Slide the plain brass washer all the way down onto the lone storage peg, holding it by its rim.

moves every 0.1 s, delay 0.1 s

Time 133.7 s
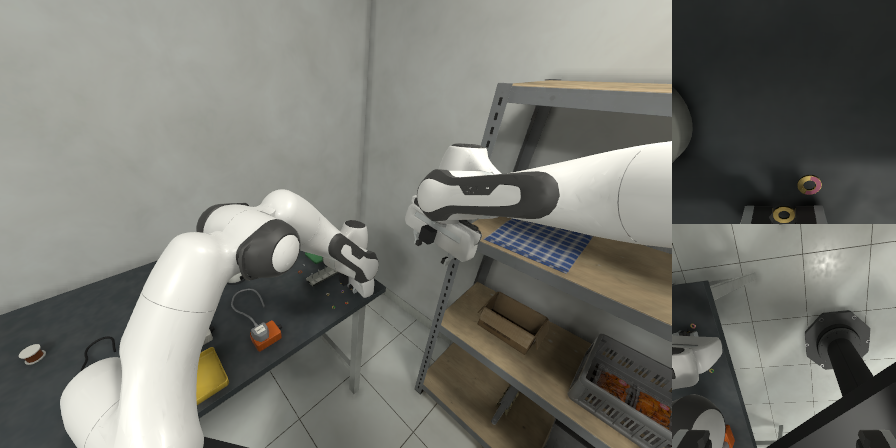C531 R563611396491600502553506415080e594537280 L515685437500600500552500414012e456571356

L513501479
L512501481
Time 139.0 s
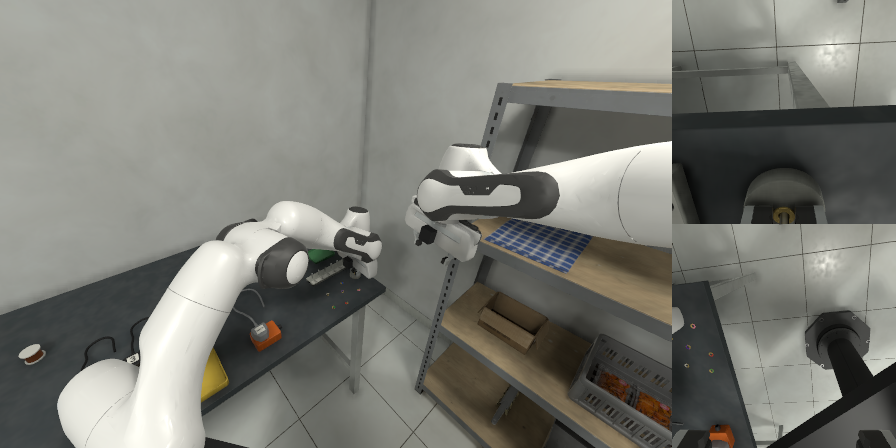C531 R563611396491600502553506415080e594537280 L518682458500600500560500420012e458587365

hold
hold
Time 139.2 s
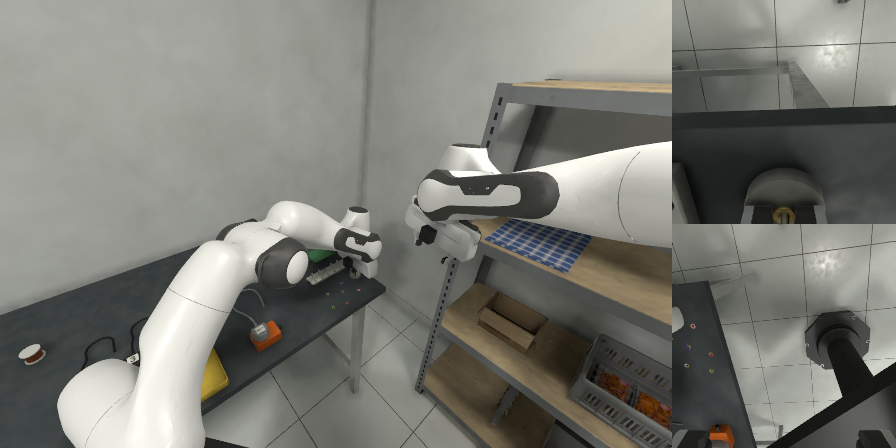C531 R563611396491600502553506415080e594537280 L518682458500600500561500420012e458587365

hold
L500496500500501500524
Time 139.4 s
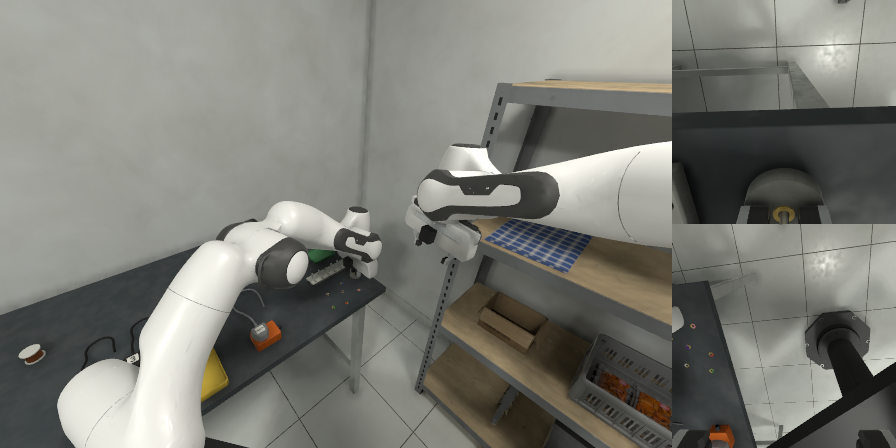C531 R563611396491600502553506415080e594537280 L518682458500600500561500420016e458587365

L500488500
L499478499
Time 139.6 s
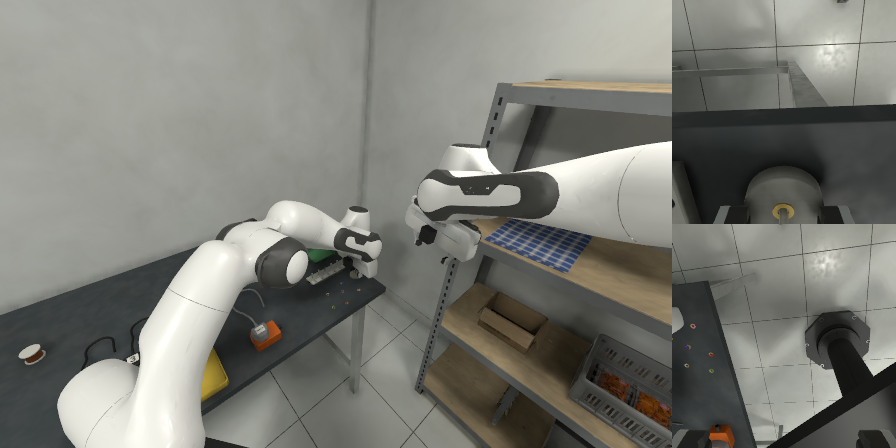C531 R563611396491600502553506415080e594537280 L518681458500600500560500420040e458587364

L499470498
L496466493
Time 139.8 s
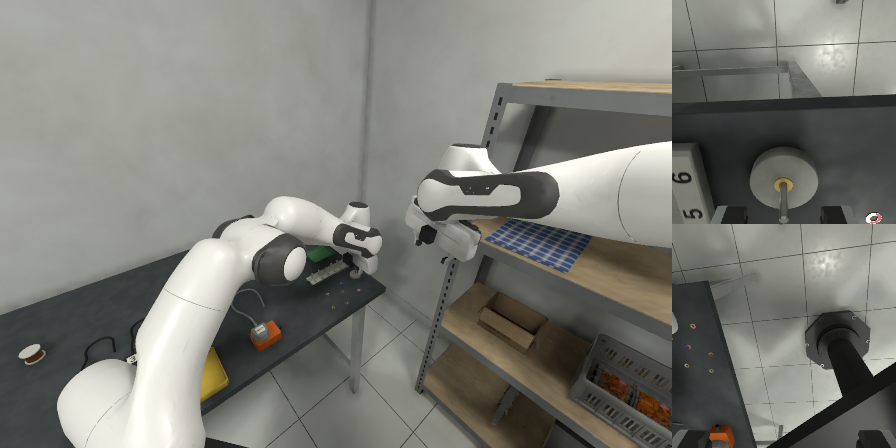C531 R563611396491600502553506415080e594537280 L518678458500600500560500420040e457584364

L491466485
L489472482e492468482
